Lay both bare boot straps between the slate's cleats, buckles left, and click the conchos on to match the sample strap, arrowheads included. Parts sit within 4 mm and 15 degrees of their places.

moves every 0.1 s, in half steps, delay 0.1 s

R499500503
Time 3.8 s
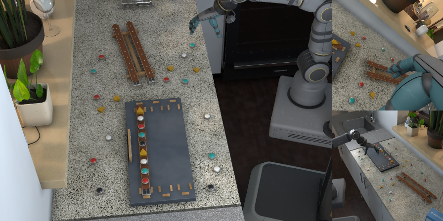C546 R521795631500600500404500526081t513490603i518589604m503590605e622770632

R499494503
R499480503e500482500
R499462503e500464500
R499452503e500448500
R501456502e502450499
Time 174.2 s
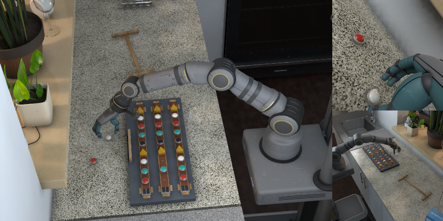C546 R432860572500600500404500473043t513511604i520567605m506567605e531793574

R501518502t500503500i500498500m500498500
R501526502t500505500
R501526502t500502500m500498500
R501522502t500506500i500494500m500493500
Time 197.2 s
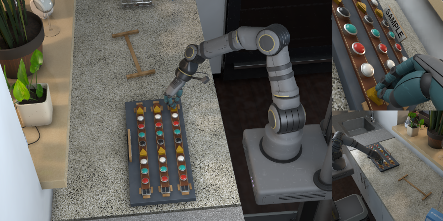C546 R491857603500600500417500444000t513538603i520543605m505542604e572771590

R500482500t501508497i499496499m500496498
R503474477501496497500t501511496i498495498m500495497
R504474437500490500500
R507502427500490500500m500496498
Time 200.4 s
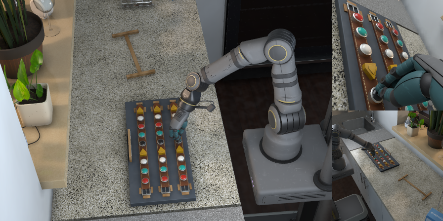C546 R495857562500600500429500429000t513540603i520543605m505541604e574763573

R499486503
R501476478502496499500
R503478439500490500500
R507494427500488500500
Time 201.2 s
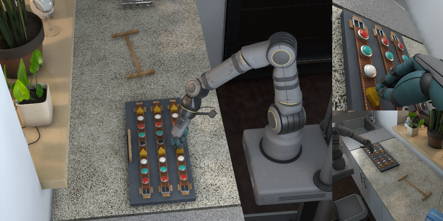C546 R496856552500600500433500425000t513540603i520544605m505541604e574762568

Rt500501500i500498500m499500500
R500506504t500498500i500500501m499501500
R501482506t500504498i500498499m499499499
R504474479502498499500t502510496i499496498m500495498
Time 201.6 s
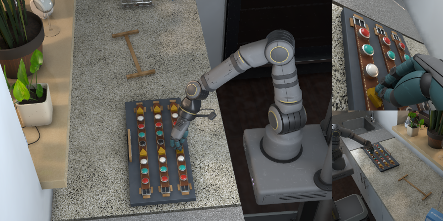C546 R496857552499600500433499425000t513539603i520542605m505541604e573763570

R505476438502492499500
R507502427502490499500
R504532450t501508497
R501540482e476512555
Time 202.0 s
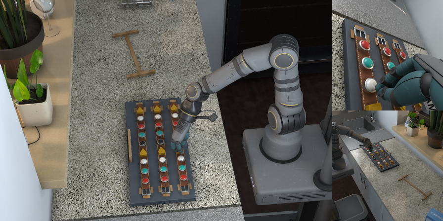C546 R497854544500600501436501423000t513541602i521543605m505540604e575762563

R499528498e482510543
R502508504e499502512
R502486504e515496474
R501478502e518494461
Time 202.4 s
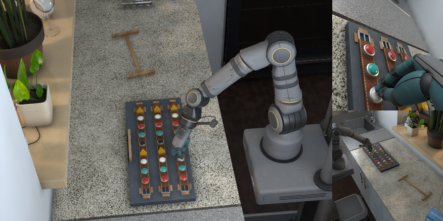C546 R497857542500600500437500423000t513540603i520542604m505540604e573762568

R499478503
R500488500i498494498
hold
hold
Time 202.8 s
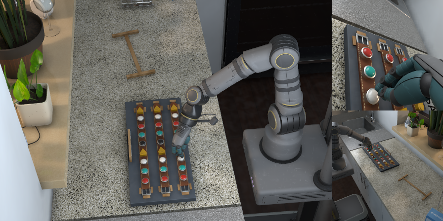C546 R497854542500600501437501423000t513541603i521543605m505540604e575762563

R500500496
R502500462498494501500
R506504430500490500500t500501500i499498499m500499500
R505522434500490500500t500499500i499499499m500501500
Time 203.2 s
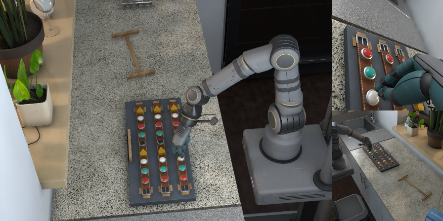C546 R498854540500600500437500422000t513541603i521543605m505540604e575761563

R502540462t499499500i499499500
R500536491
R498518501
R499498503t500505498i499497499m500498499
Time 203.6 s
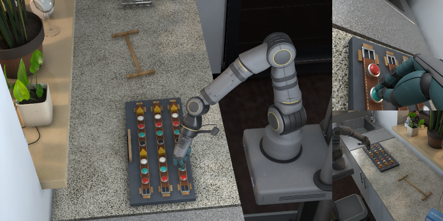C546 R498856531500600500441500420000t513539603i520543605m505541604e572762567

R500480496t501510496i499495498m499496498
R503476463500494500500t501511496i498494497m500495498
R506484430500490500500
R505516434500490500500
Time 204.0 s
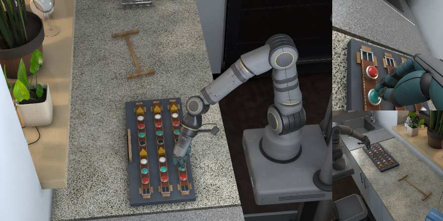C546 R498854530500600501441500419000t513541603i520542605m504540604e574762563

R501540464
R500538491
R501520502
R501500502
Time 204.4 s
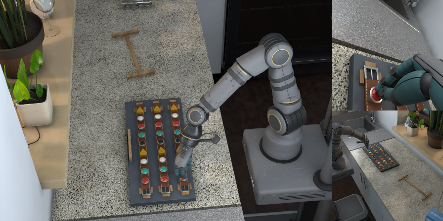C546 R499856521500600500445500417000t513540603i520542605m505540604e569763567

R501480502
R501478502
R501480502
hold
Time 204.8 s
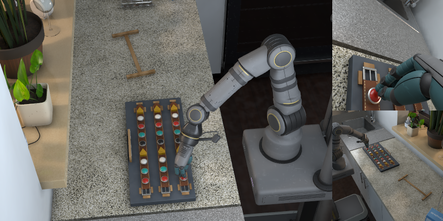C546 R499854521500600500445500417000t513541603i520543605m505540605e572762564

hold
hold
R499484503
R499468498499498498500t501505498i499496498m500498498
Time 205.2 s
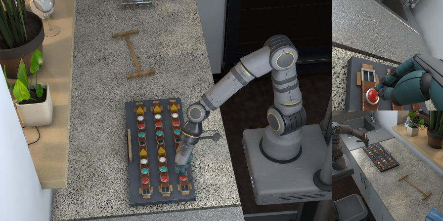C546 R499853521500600501445500417000t513541603i520543605m505540605e573762563

R507454481500492500500t499494500i500504500m500507500
R519450459500486500500t499481501i501513501m500514501
R533454428500476500500t499475501i502518501m500520502
R542460404500470500500t499474501i500517500m499520501e537508435
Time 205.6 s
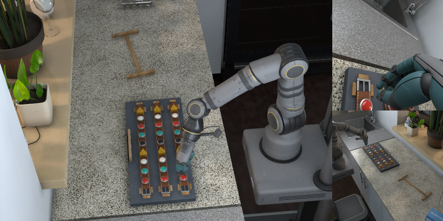C546 R501846517500600501449501414007t513531603i521551606m505549605e579761552

R547466394499464498500t500478500i499520499m499521500e524506465
R547468394499464498500t500480501i499519500m500520500e516504477
R539466410497470499500t500484501i499519500m501519500
R530464434497478499500t500483499i499514499m501517499
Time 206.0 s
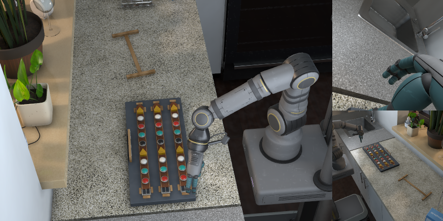C546 R509840499500600501467501405060t513503605i521576606m505575606e584762543

R517472464i500510498m500511499
R507486486500494500500
R501496497500498500500i500503499
hold
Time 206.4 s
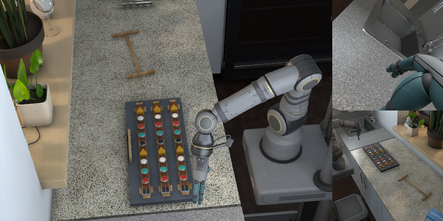C546 R512836492500600501475501403081t513490603i520589604m505589605e586763541

hold
R499500503
hold
hold
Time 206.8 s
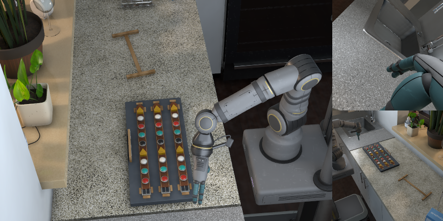C546 R512836492500600500475500403081t512489603i520589604m505589605e586762541

hold
hold
hold
hold
